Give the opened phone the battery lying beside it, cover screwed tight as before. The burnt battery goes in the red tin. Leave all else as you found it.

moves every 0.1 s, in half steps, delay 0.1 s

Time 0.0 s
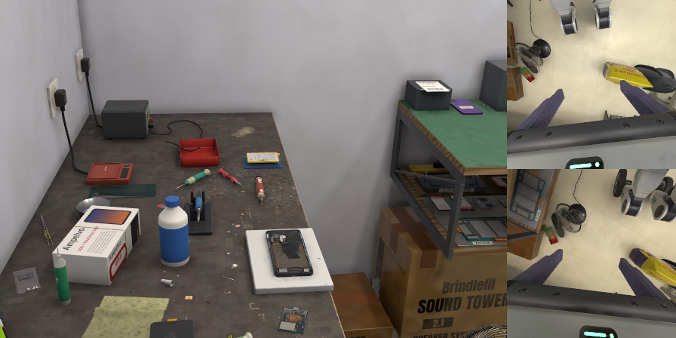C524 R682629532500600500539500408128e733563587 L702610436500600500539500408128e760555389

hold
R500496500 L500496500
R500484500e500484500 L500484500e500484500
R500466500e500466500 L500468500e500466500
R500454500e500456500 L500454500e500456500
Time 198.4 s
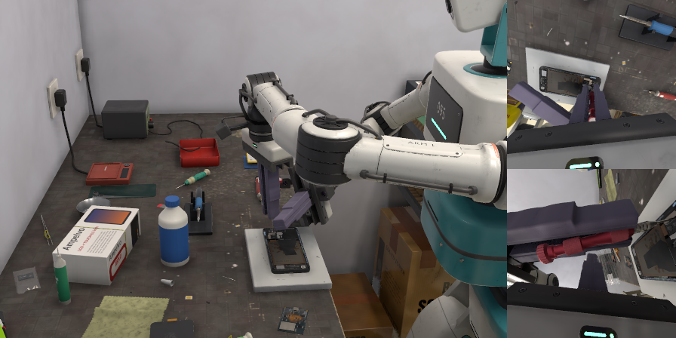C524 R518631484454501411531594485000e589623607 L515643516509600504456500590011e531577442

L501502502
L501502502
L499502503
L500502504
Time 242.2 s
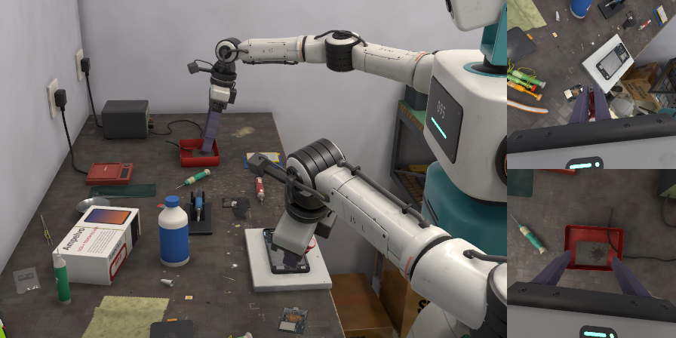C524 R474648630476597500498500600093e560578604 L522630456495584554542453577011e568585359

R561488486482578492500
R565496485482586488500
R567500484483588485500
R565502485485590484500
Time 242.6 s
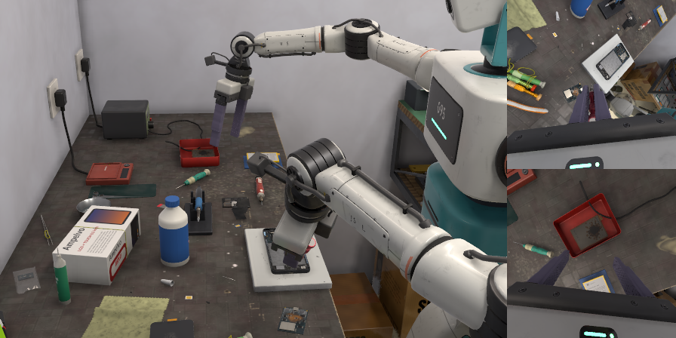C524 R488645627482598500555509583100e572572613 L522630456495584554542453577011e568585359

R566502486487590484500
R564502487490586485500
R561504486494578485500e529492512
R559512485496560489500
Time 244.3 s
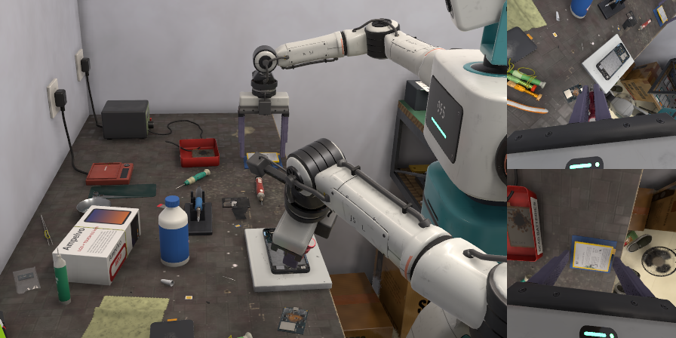C524 R512655623499600500600501506100e587573620 L522630456495584554542453577011e568585359

hold
hold
R499500498500498500482
hold
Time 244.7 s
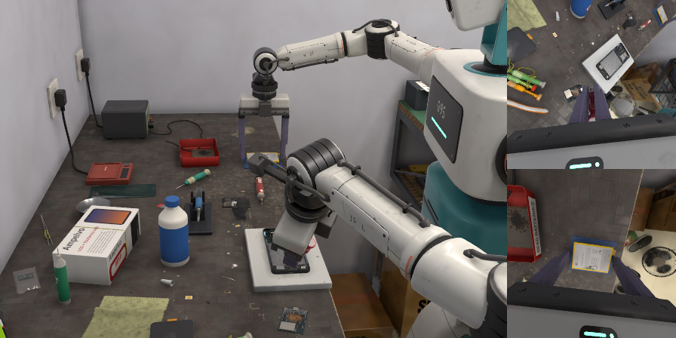C524 R512656623499600500600501506100e587573620 L522630456495584554542453577011e568585359

R500500500
hold
hold
hold
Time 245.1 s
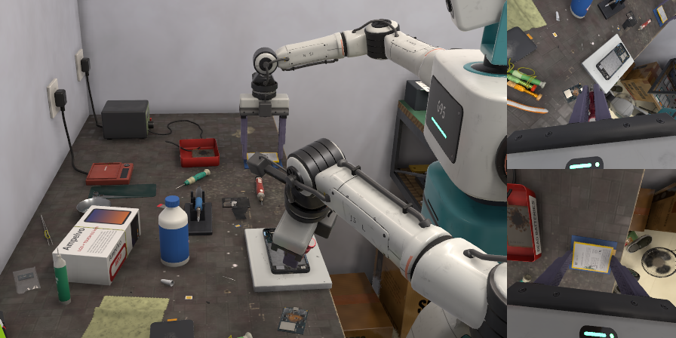C524 R512656623499600500600501507085e587573620 L522630456495584554542453577011e568585359

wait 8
R500496500
R500492500
R500486500
R500482496
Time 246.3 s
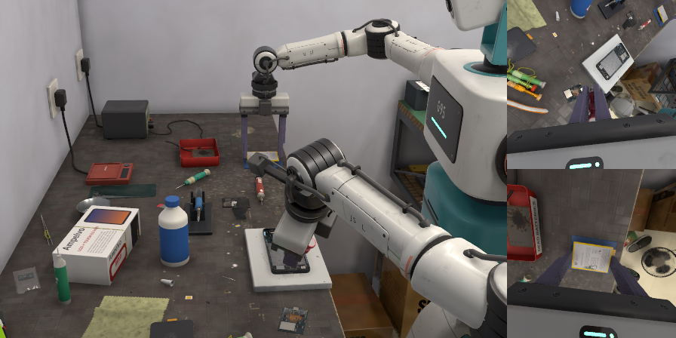C524 R512655623499600500600501507086e587573620 L522630456495584554542453577011e568585359

R501474482500494500500
R503468464500486500500
R505470438500478500500
R509478415500468500500
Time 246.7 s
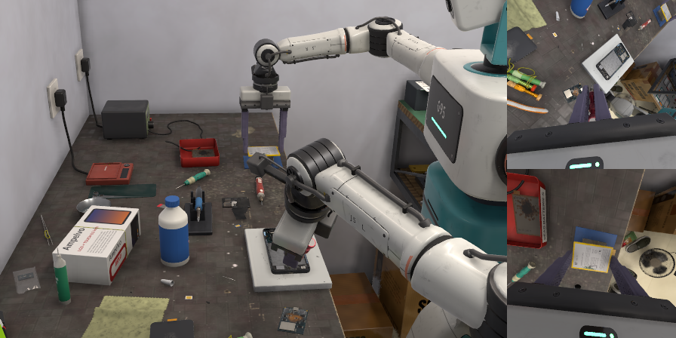C524 R513649617499600500599501514086e588572620 L522630456495584554542453577011e568585359

R508482402500462500500e494484496
R508484397499460498500
R508490397497458499500
R509496395497456499500
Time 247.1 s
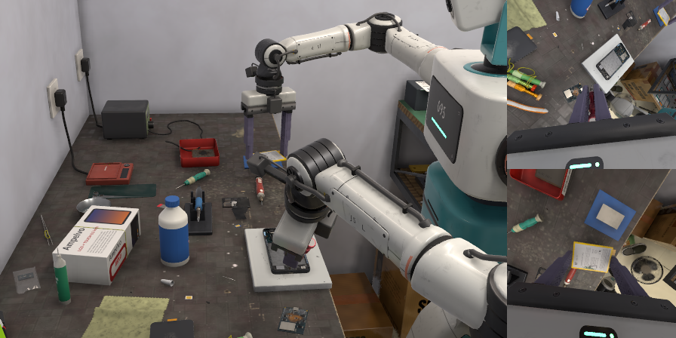C524 R515645595499600501591501542086e587569620 L522630456495584554542453577011e568585359

R509498395499454498500
R507498396499452498500e456482477
R507500396497452499500e458480476
R507500396498454501500e454482471
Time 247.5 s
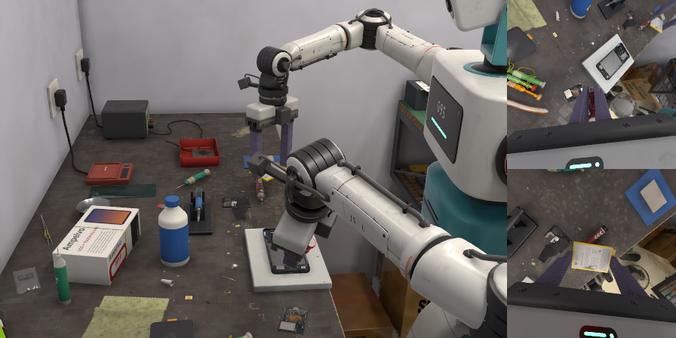C524 R517645572500600500569500572086e579566616 L522630456495584554542453577011e568585359

R509500395498454501500
R509500395497452499500
R509500395497452499500
R507500396498454501500
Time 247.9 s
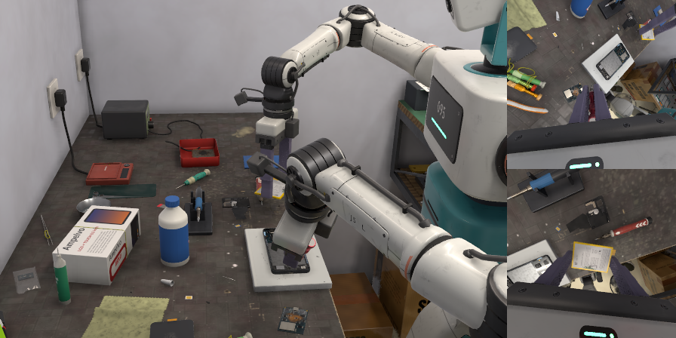C524 R519645548500600499538500592086e567563607 L522630456495584554542453577011e568585360

R508498397498454501500e444486441
R508500397498454501500e446486436
R508504402498460501500
R508508408498468501500
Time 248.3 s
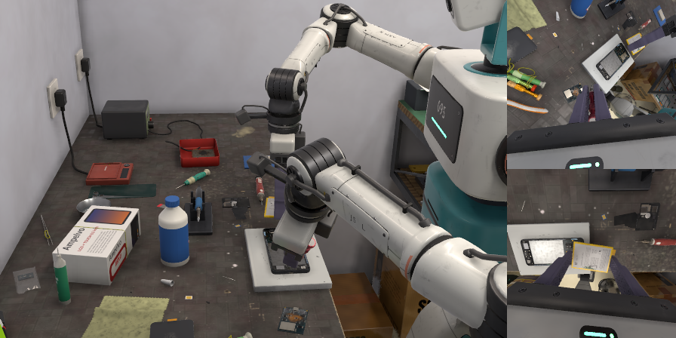C524 R521645525500600499504501600086e554560594 L522630456495584554542453577011e568584360

R506514418498480501500
R505520427498490501500
R505522433
R507524441
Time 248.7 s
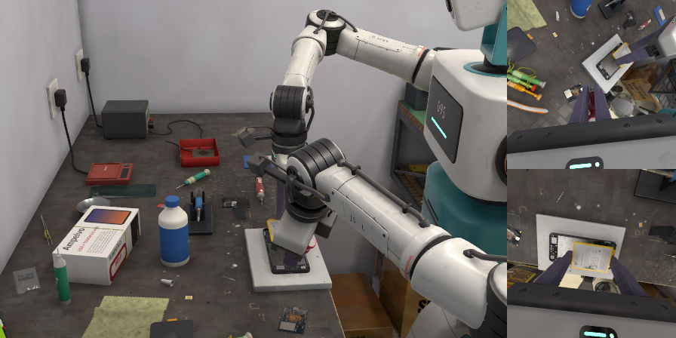C524 R522649507500600499490501599086e544562579 L522630456495584554542453577011e568585360

R502518456
R501510471
R501504487
hold
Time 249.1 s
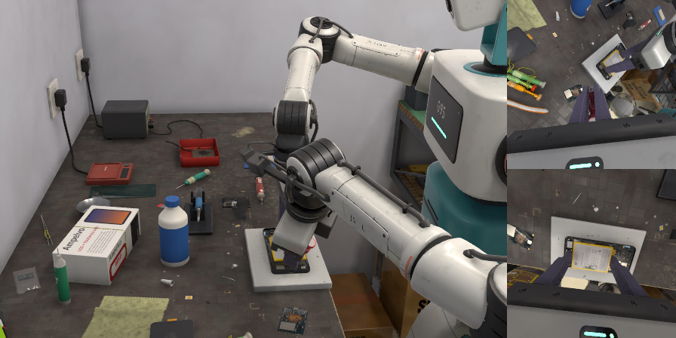C524 R523652498500600498490502600086e540564570 L522630456495584554542453577011e568585359

hold
hold
R501504502
R499506503
R498506501
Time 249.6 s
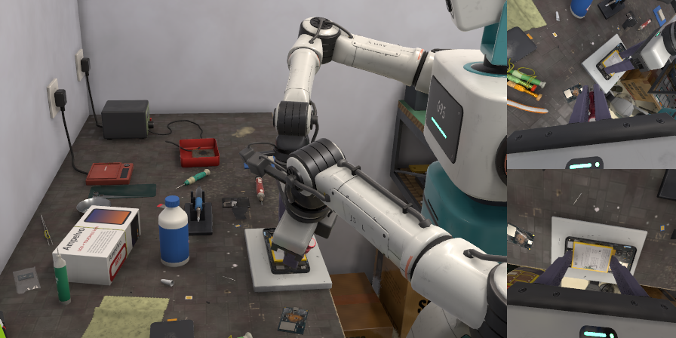C524 R523652498500600498490502600086e540564570 L522630456495584554542453577011e568585359

R500504500
R500504500
R500504500
hold
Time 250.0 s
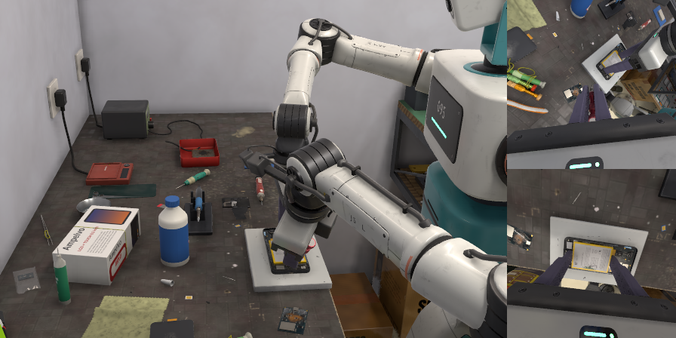C524 R523654498500600498490502600086e540565570 L522630456495584554542453577011e568585359

R500502500
hold
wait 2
R500502500500500500510
R500502500500500500508
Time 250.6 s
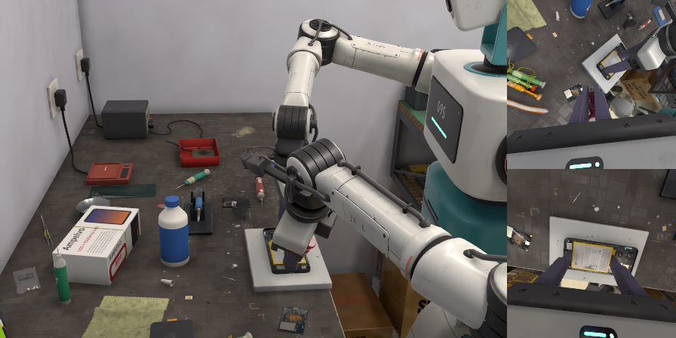C524 R523654498500600498490502600086e540565570 L522630456495584554542453577011e568585359

hold
R500500500
hold
hold
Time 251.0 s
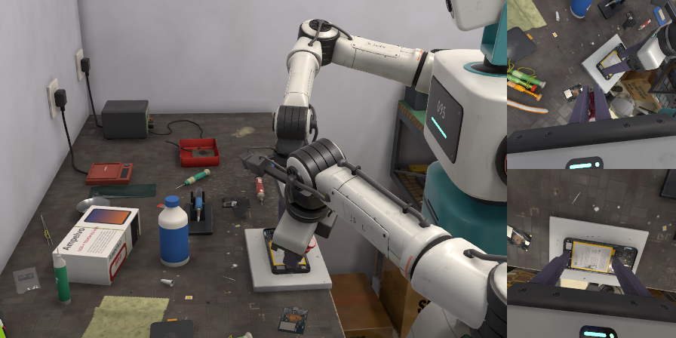C524 R523654498500600498490502600096e540565570 L522630456495584554542453577011e568585359

hold
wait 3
R497490499
R497482497500500500460
R497486497500500500460
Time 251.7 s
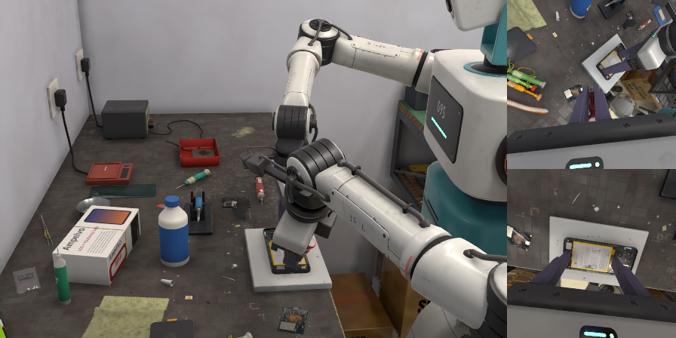C524 R523653498500600498490502600094e540565570 L522630456495584554542453577011e568585359

R499496498502502499460
R500500500502502499460
R500500500502500499461
R499500503
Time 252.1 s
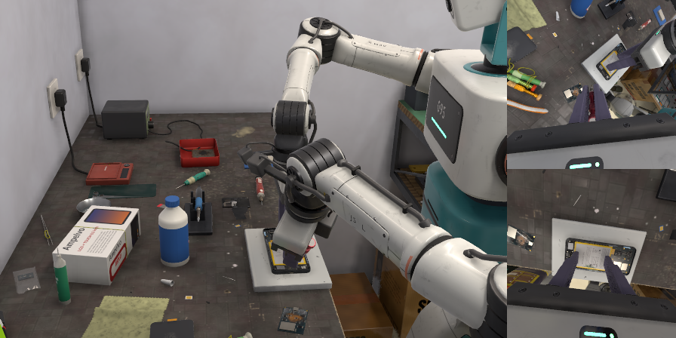C524 R523652498500600499491501600050e540564569 L522630456495584554542453577011e568585359

R499500503501500502500
R500504500e500492496
R500506500
R500506500
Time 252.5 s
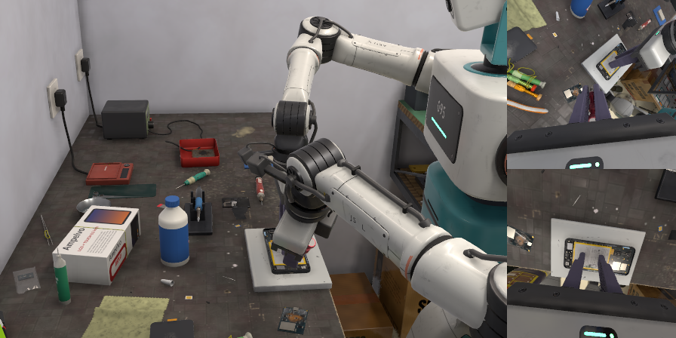C524 R523652498500600500491500600030e540563569 L522630456495584554542453577011e568584359

R500508500
R500508500
R500508500
hold
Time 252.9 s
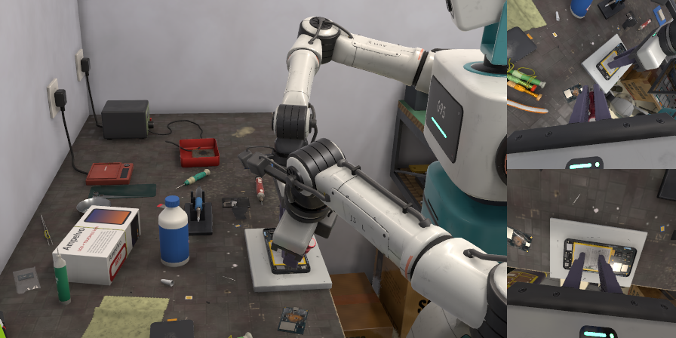C524 R522654498500600500491500600030e540564568 L522630456495584554542453577011e568584359

hold
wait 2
R500506500
R500510500
R500512500
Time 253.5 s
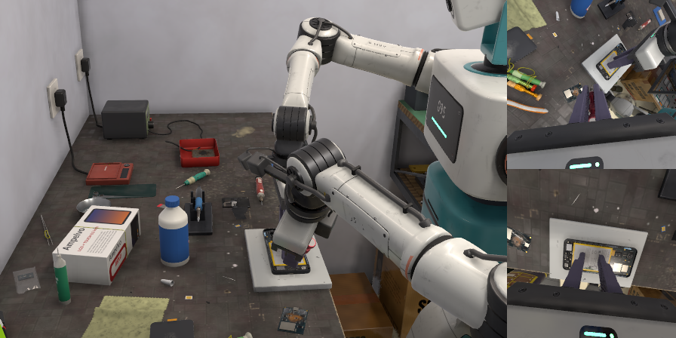C524 R522654498500600500491500600030e539564568 L522630456495584554542453577011e568584359

R500514500
R500516500
R500520500
R500526500
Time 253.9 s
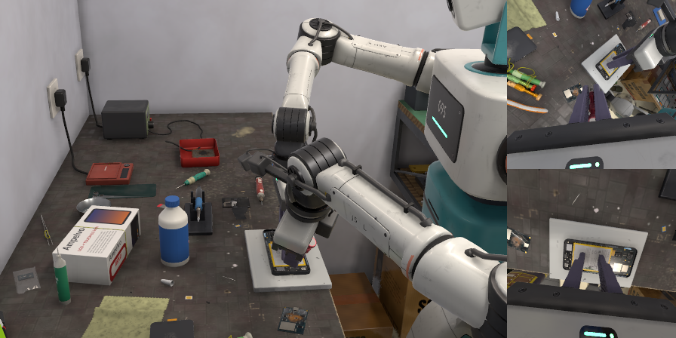C524 R522655498499600500491500600030e539565568 L522630456495584554542453577011e568584359

R500530500
hold
hold
hold
R501528502
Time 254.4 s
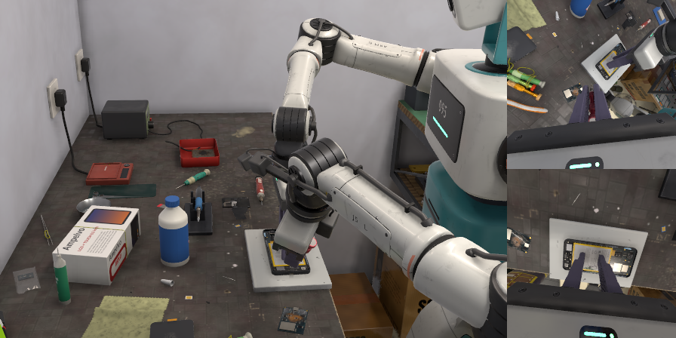C524 R522654498500600500491500600030e539565568 L522630456495584554542453577011e568584359

R501522502
R501516502
R500508500500500500500
R500506500
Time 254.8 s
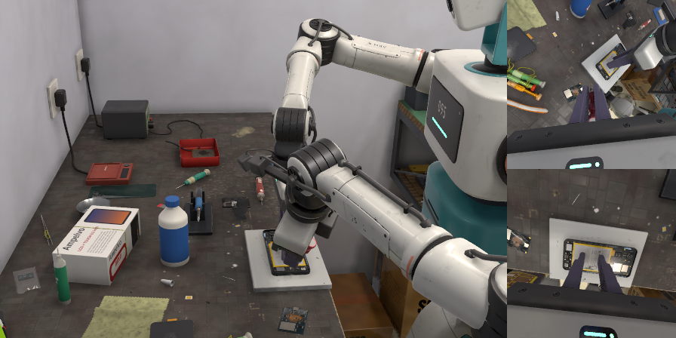C524 R522655498500600500491500600029e539565568 L522630456495584554542453577011e568585359

R500502500
hold
hold
R503500501
R504496500
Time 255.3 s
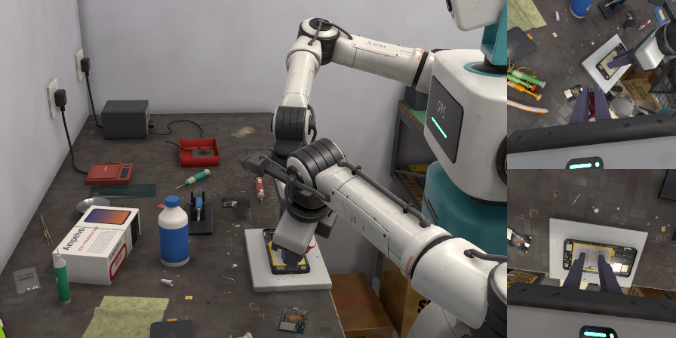C524 R522654498500600500491500600029e539564568 L522630456495584554542453577011e568584359

R513492501
R525492503
R532496504
R534500504
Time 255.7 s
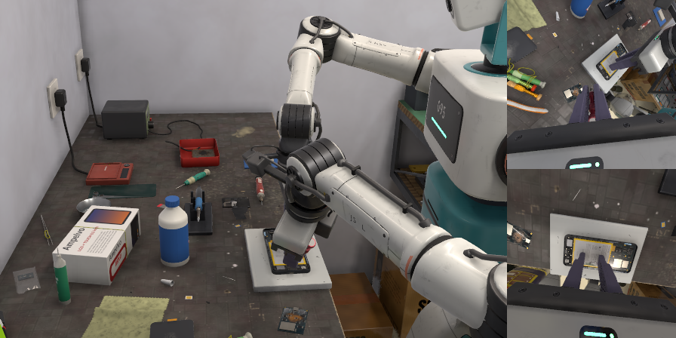C524 R526653499500600500491500600030e540563569 L522630456495584554542453577011e568584359

R527504502
R515506500
hold
R502504499
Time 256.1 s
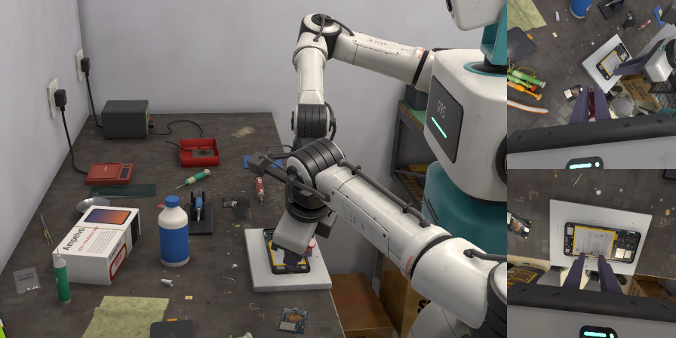C524 R531653499500600500491500600030e540563570 L522630456495584554542453577011e568584359

R500504500
R500504500
R500504500
R500504500
